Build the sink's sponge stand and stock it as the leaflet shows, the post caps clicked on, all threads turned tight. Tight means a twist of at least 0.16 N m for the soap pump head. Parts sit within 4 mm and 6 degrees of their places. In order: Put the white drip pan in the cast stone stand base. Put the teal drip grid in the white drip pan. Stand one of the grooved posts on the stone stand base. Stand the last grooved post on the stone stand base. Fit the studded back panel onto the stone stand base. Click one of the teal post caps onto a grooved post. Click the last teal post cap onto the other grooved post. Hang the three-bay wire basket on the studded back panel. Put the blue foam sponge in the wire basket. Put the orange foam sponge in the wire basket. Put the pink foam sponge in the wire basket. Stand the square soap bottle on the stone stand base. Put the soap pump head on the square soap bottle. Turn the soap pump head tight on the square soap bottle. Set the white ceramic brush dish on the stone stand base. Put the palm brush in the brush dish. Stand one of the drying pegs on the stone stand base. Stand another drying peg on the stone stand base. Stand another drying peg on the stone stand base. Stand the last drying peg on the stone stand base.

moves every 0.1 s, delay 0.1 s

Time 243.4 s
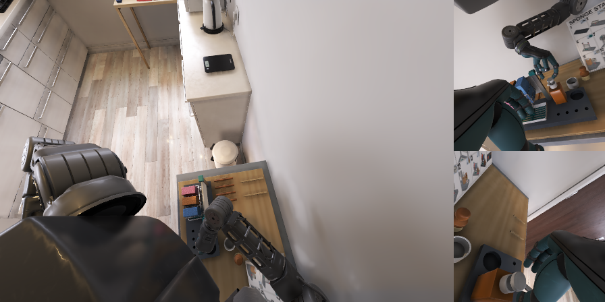C567 R480682233470595506482500402039t515520624i524574625m506574625r490540566e559638195 L417665221520598506418520446052t515487625i523419626m507420625r490460566e372608292

hold
R499500500
hold
hold
hold
R500507500501500500500t500504500i499496500m500496500
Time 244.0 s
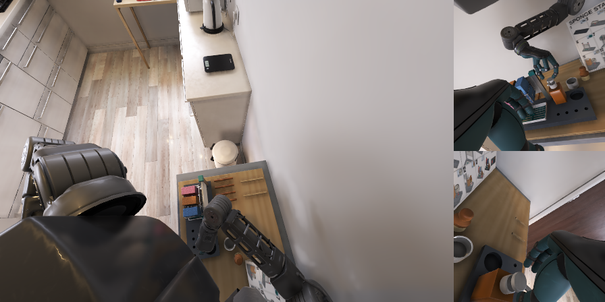C567 R480682233470595505484500401039t515520624i524574625m506574625r490540566e559638196 L417665220520598506418520446052t515487625i523419626m507420625r490460566e372608292

R500513500
R500511500500502500500t500504500i500496500m500496500
R500504500500503500500t500503500i500497500m500496500
R500500500500503500500t500503500i500497500m500496500
R500500500500504500500t500503500i500497500m500496500
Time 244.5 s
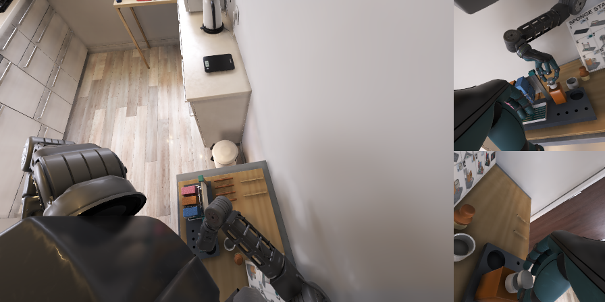C567 R480686233470595506481501402029t515525624i524569625m506568625r490540566e559638195 L417665220520598506418520446052t515487625i523419626m507420625r490460566e372608292

R500500500500509500500t500503500i500497500m500496500
R500500499500516500500t500499500i500501500m500496500
R500501498501525500500t501503499i499500500m500499499
R500501498501532500500t502511497i499497499m500497498r500501498
R499500498500535500500t502513497i500495499m500497498r500500497
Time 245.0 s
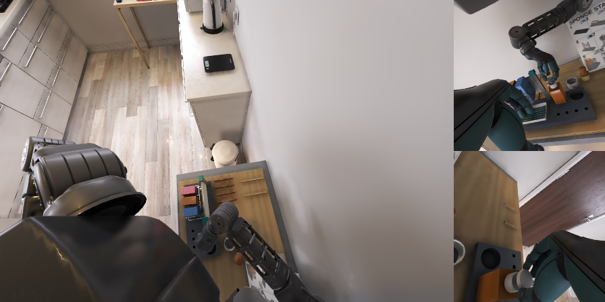C567 R480686234473595513459501409026t515525624i523568625m506565625r490540566e560640187 L417665220520598506418520446052t515487625i523419626m507420625r490460566e372608292

R498500499500536500500i500494499m500496499r500500497
R498500499500537500500r500500497
R498500499500537500500t502508498r500500497
R498500499501536500500t502510497i499493498m500496498r500500497
R497500499501536500500t502512497i499492498m500495498r500500497e485500456
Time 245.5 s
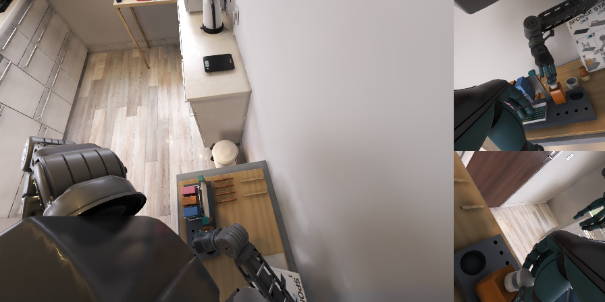C567 R480686234488595528409501459023t515528624i524568625m506564625r490540561e561641165 L417665220520598506418520446052t515487625i523419626m507420625r490460566e372608293

R498501499501536500500t503514496r500501497
R497501500500536500500i498492498m500495498
R498501500500536499500t503515496i498491498m500494498r500501498
R498501500501536499500
R497501500501536499500
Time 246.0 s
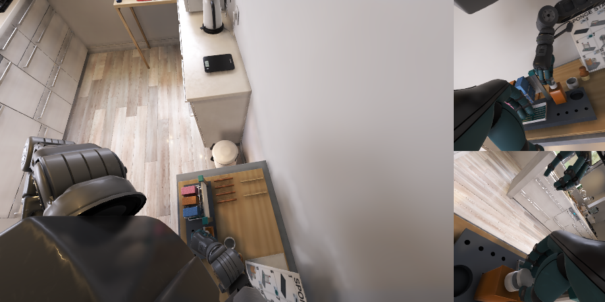C567 R480686234506595530401501517022t514528623i524567625m506564624r490542557e551641144 L417665220520598506418520446052t515487625i523419626m507420625r490460566e372608292

R497501500500537500500r500501499e449497464
R498501501500537500500
R498501501500536499500
R498502502500536498500
R498502502500535499500t503511497i499493498m500496498
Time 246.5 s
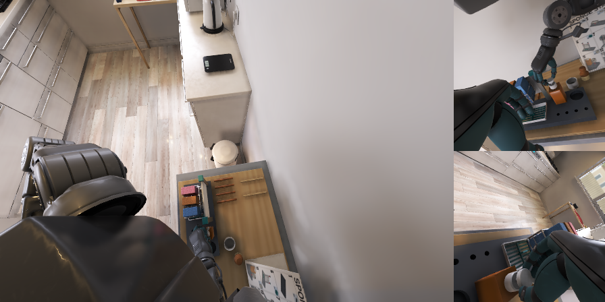C567 R480686234524595518438501578022t514528624i524567625m506564624r490543556e525638126 L417665220520598506418520446052t515487625i523419626m507420625r490460566e372608292

R498501501500524499500t501504499i500498499m500499499
R499502500500511499500t500499500i500501500m500501500
R500502500500505499500t500497500i500504500m500503500
R500500501500503499500t501496500i500506500m500505500
R499494501500502500500t501494500i500506500m500509500r500498504
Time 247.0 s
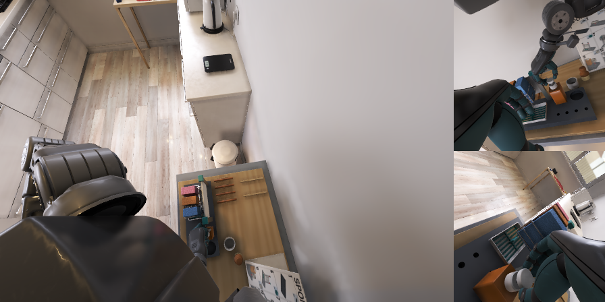C567 R480686234529595510465501594028t514525624i524570625m506566624r490543556e507634122 L417665220520598506418520446052t515487625i523419626m507420625r490460566e372608292

R500488500500497500500i500503500m500507501r500497506
R500490499500479500500r500498508
R502495498500460500500t501499501
R504498498500451500500r500500504
R503499498499448501500
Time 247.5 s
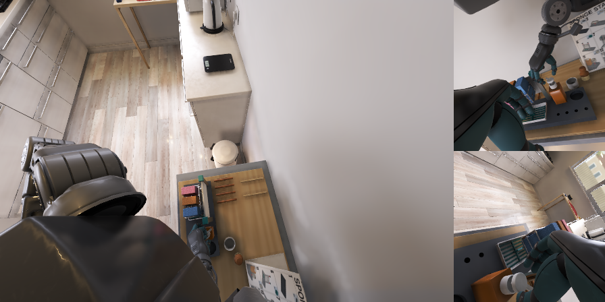C567 R480682234524595521433501575039t515520624i524574625m506574625r490540564e519637124 L417665220520598506418520446052t515487625i523419626m507420625r490460566e372608293

R502500499499448501500
R503499499499448501500
R503499499499448501500
R504500500499448501500e537501559
R504500501499448501500e525501560
